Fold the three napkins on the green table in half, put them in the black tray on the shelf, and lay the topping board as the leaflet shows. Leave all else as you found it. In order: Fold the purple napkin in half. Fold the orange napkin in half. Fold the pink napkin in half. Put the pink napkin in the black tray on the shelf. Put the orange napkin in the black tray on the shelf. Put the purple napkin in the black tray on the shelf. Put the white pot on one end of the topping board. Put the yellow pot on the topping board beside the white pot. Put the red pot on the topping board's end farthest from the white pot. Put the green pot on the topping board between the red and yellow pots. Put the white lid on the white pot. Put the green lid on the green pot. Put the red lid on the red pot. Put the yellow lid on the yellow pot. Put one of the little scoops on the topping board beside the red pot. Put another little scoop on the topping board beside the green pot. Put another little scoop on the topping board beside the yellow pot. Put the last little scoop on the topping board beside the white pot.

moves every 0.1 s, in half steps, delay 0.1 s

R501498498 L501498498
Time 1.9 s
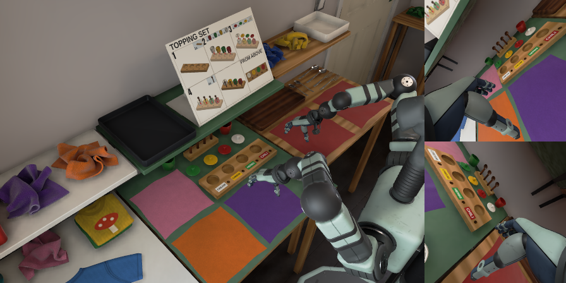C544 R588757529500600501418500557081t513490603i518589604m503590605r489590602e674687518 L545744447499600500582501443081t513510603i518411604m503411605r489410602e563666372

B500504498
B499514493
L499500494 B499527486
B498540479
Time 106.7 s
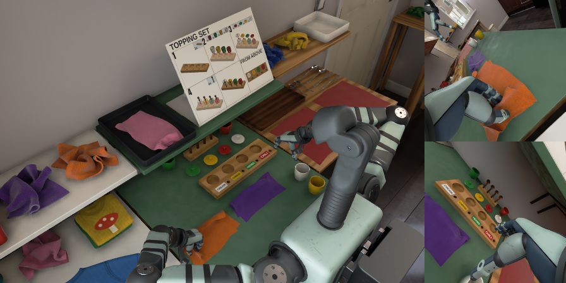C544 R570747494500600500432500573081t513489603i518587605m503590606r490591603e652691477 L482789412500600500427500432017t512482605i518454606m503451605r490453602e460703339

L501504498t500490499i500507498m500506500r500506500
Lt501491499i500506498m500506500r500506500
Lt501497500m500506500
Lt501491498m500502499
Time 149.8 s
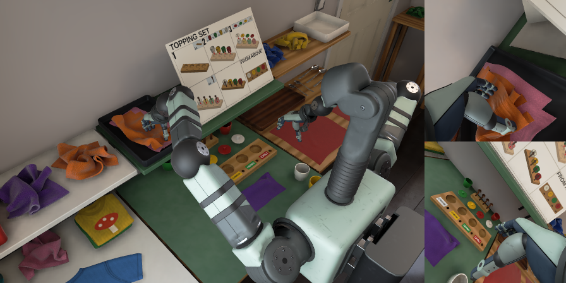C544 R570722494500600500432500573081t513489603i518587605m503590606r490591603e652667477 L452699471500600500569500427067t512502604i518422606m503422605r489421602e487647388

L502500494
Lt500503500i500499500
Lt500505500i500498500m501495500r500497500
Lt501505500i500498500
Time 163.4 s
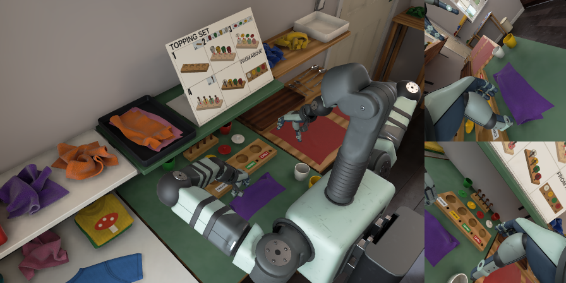C544 R570722494500600500432500573081t513489603i518587605m503590606r490591603e652667477 L524763460500600500434500425056t512495604i517426606m504426605r490426602e475678391

L514534505500508500500e512532518
L511534505500508500500
L508532503502508501500
L506528502502506501500
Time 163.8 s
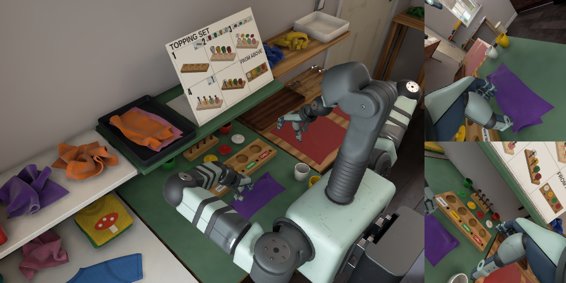C544 R570722494500600500432500573081t513489603i518587605m503590606r490591603e652666477 L527771461500600499429500429056t512495604i517426606m504426605r490426602e478685395

L504516498
L499504497
hold
hold
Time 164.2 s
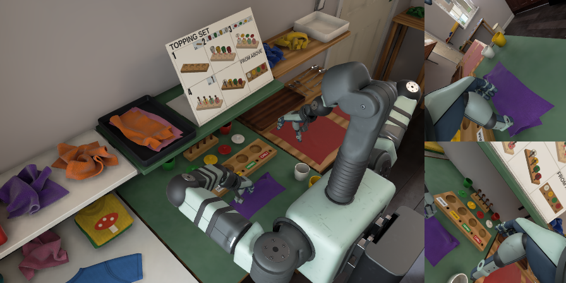C544 R570722494500600500432500573081t513489603i518587605m503590606r490591603e652666477 L528775462499600500427500431056t512495604i517426606m504426605r490426602e479687396

hold
hold
L501498498
L500498500
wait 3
L501514498
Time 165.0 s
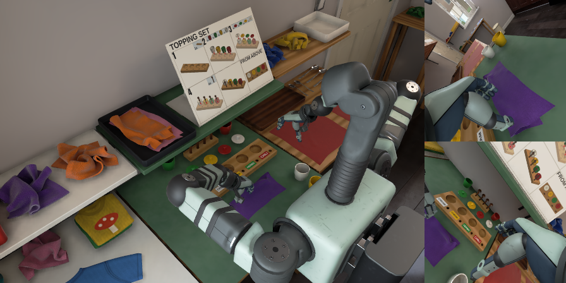C544 R570722494500600500432500573081t513489603i518587605m503590606r490591603e652666477 L528775462499600500427500431056t512495604i517426606m504426605r490426602e480687397

L501530498t500499500i500501500m500501500r500501500
L501534498t500496500
L503530499t500499500
L501528498
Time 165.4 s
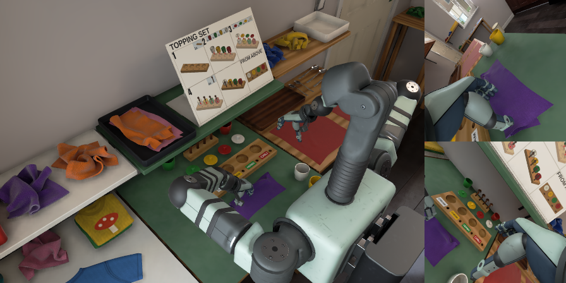C544 R570722494500600500432500573081t513489603i518587605m503590606r490591603e652666477 L528780463500600500427500431055t512494604i517427606m504427605r490426602e481691398

L501524498
L499520497
L501516496
L499514497
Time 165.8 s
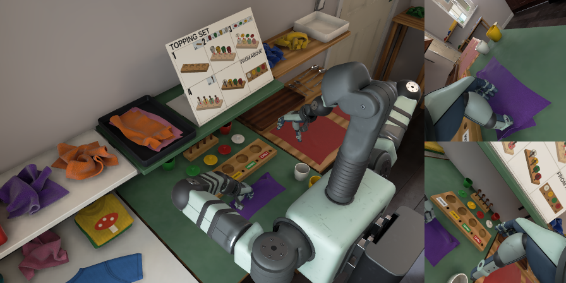C544 R570722494500600500432500573081t513489603i518587605m503590606r490591603e652666477 L528786463500600500427500431054t512493604i517427606m504427605r490426602e482695398

L499512497
L499510497
L501506498
L499504497
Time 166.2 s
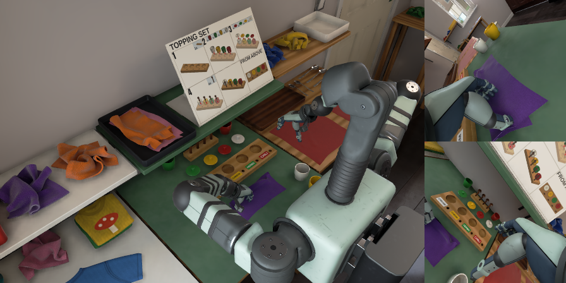C544 R570722494500600500432500573081t513489603i518587605m503590606r490591603e652666477 L528789463500600500427500431054t512494604i517427606m504427605r490426602e483697399

hold
Lt501500500m499500500
hold
Lt501498500i500501500m500502500r500502500
Lt500495500i500504500m500505500r500505500
hold
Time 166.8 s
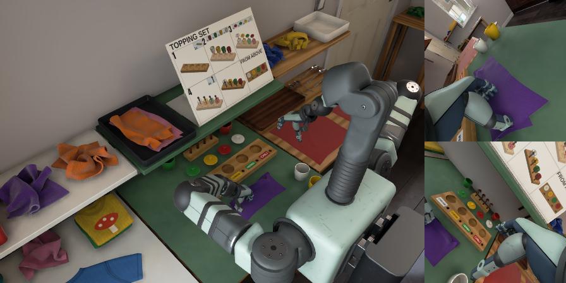C544 R570722494500600500432500573081t513489603i518587605m503590606r490591603e652666477 L529789463500600500427500431054t512494604i517428605m504428605r490427602e483697399

Lt500494500i500504500m500505500r500505500
Li500505500m500505500r500505500
Lt500495500m500505500r500505500
Lt500495500i501505500m500505500r500505500
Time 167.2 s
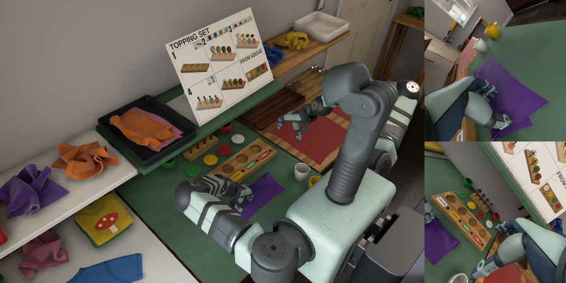C544 R570722494500600500432500573081t513489603i518587605m503590606r490591603e652666477 L529789463500600500427500431046t512491604i517432605m504433605r490434602e483697399

Lt500495500i501505500m500505500r500505500
Lt500495500i500505500m500505500r500505500
Lt500495500i500505500m500505500r500505500
Lt500495500i500506500m500505500r500505500
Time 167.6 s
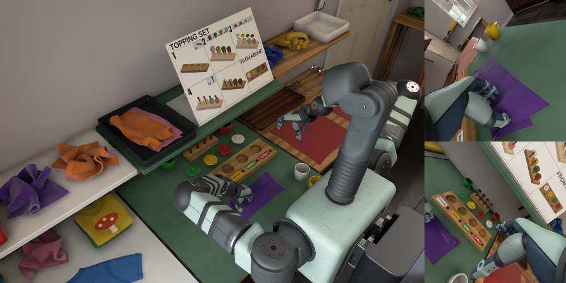C544 R570722494500600500432500573081t513489603i518587605m503590606r490591603e652666477 L529789463500600500427500431039t512488604i518435606m504439605r490440602e483697399

Lt501495500i500506500m500505500r500505500
Lt501495500i500506500m500505500r500506500
Lt500495500i500507500m500505500r500506500
L499506494500500500500t500495500i500507499m500505500r500506500
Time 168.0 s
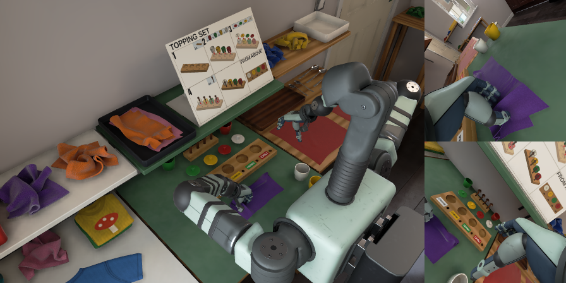C544 R570722494500600500432500573081t513489603i518587605m503590606r490591603e652666477 L529789463500600500427500431030t512484605i518440606m504445605r490446602e483697399

Lt500495500i500508499m500505500r500506500
Lt500494500i500507499m500505500r500506500
Li500505500m500505500r500506500
Lt501494500i500504500m500505500r500506499
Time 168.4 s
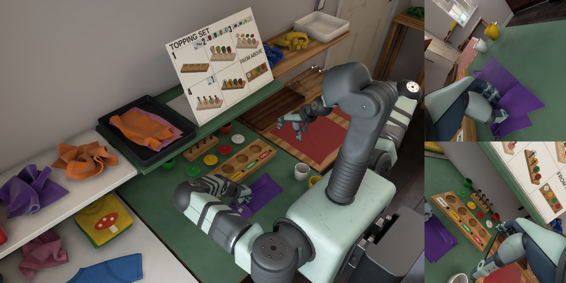C544 R570722494500600500432500573081t513489603i518587605m503590606r490591603e652666477 L528789463500600500427500431019t512481605i518448605m504451605r490453603e483697399

Lt501493500i500504500m500505500r500506499
Lt501497500i500505500m500505500r500506500
L499506497i500505500m500505500
Li500505500m500506500
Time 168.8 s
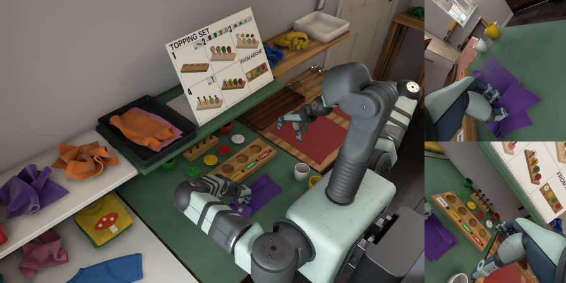C544 R570722494500600500432500573081t513489603i518587605m503590606r490591603e652666477 L528789463499600500427500431012t512480605i518453605m504456606r490460602e483696399

Li500505500m500505500
Li500505499
Lt500497499i500506498
Lt501487497m500502498
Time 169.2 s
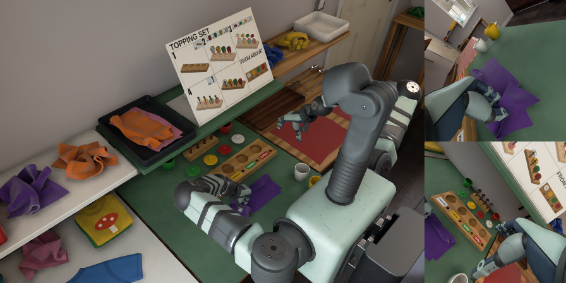C544 R570722494500600500432500573081t513489603i518587605m503590606r490591603e652666477 L528789463499600500427500431007t513480605i518459605m504461606r490462603e483696399

Lt502473491i499510495m501506496
Lt504463483i498515492m501509494
Lt505464481i497517490m501510494
hold
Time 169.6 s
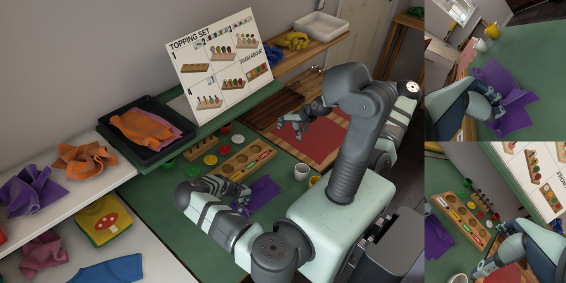C544 R570722494500600500432500573081t513489603i518587605m503590606r490591603e652666477 L528789463500600500427500431000t512474604i518461604m505462605r490462603e483697399

Lt506464481i498518490m501511494
Li498518490
Lt506464481i498519489
L499504497t506463481
Li498519489
Lt506463480
L499504497
L499496497t506463480i497520488
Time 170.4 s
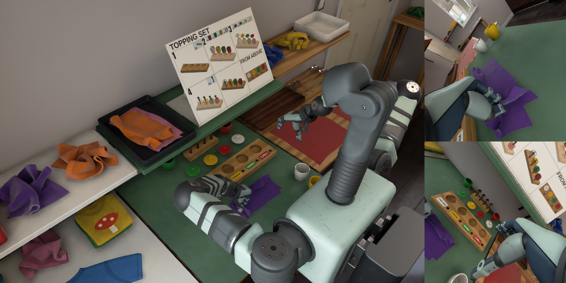C544 R570722494500600500432500573081t513489603i518587605m503590606r490591603e652666477 L528789463500600500427500431000t512473604i517461604m503462605r490462603e483697399

L501488498e497496498
L503480499e495494497
L501474498
L501470498500498500500
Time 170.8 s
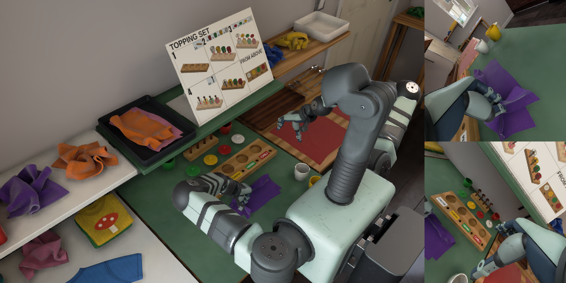C544 R570722495500600500432500573081t513489603i518587605m503590606r490591603e652667477 L529786463500600500427500431000t512473604i518461604m503461606r490462603e482696398

L504470501t506462480
L504468501500494500500
L507468500500492500500
L506464502500490500500t506462479
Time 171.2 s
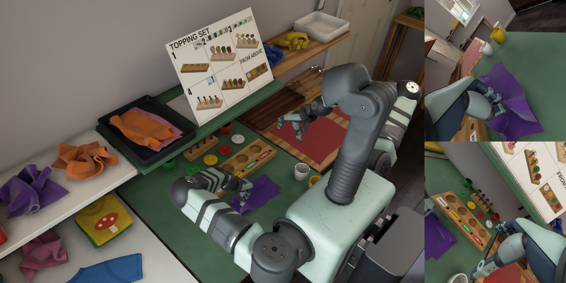C544 R570722494500600500432500573081t513489603i518587605m503590606r490591603e652666477 L529780463500600500430500429000t512472604i518461604m503461606r490462603e481691398

L507466500500490500500
L503478499
hold
hold
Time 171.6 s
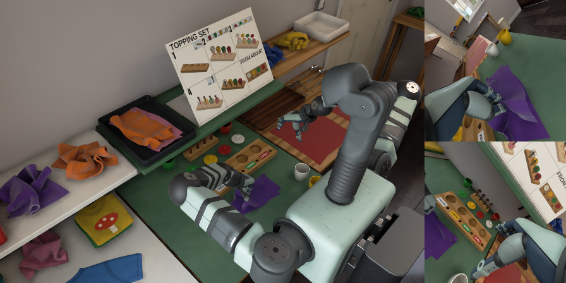C544 R570722494500600500432500573081t513489603i518587605m503590606r490591603e652667477 L531774464500600500433500425000t512472604i518461604m503461606r490462603e481687398

L499498497
hold
L499500497
L496512499500502500500
L491526503500508500500
L488532506500510500500
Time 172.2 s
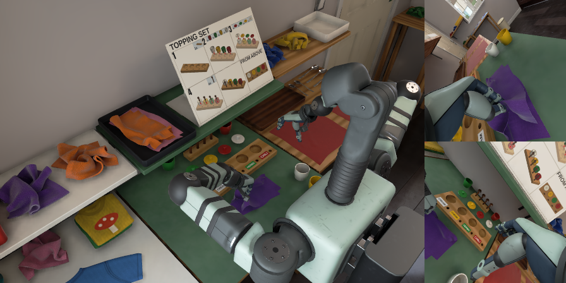C544 R570722494500600500432500573081t513489603i518587605m503590606r490591603e652666477 L530775464500600500433500426000t512472604i518461604m503461606r490462603e481688398

L487532505500510500500
L491528503
L494526501503504499500
L497520501
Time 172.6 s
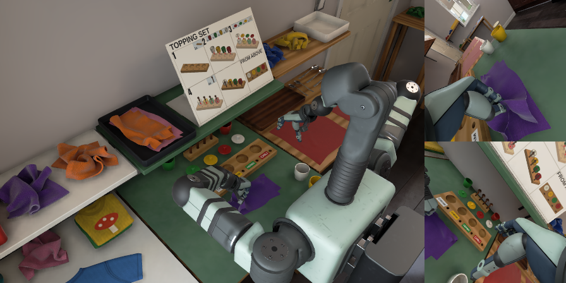C544 R570722494500600500432500573081t513489603i518587605m503590606r490591603e652666477 L528782466500600499428499430000t512472604i518461604m503461606r490462603e483692399

L498518499500502500500
L498518499
L498516499e504520501
L499512497
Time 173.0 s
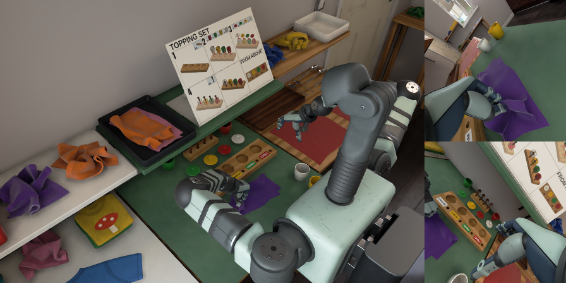C544 R570722494500600500432500573081t513489603i518587605m503590606r490591603e652667477 L527787466500600500427500431000t512472604i518461604m503461606r490462603e484695400

L497510498
L497510498
Li496521487
hold
